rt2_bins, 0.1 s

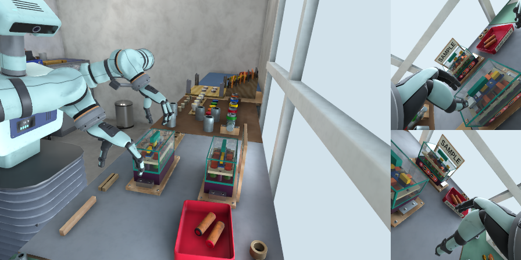R 538 -192 136, 0 0 -100, 100 -1 0, 81, tips 12 -10 103, 20 88 105, 5 90 105. L 546 35 173, 3 2 -100, -100 2 -3, 32, tips 13 -17 104, 20 -61 106, 6 -61 106. Base. Camera 784 -607 426, -16 91 -38, 98 19 5

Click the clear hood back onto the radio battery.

0 128 128 128 128 128 128 0 128 128 128 128 128 128 128 128 128 126 146 128 128 128 128 64 128 129 128 128 126 128 128 126 128 128 128 128
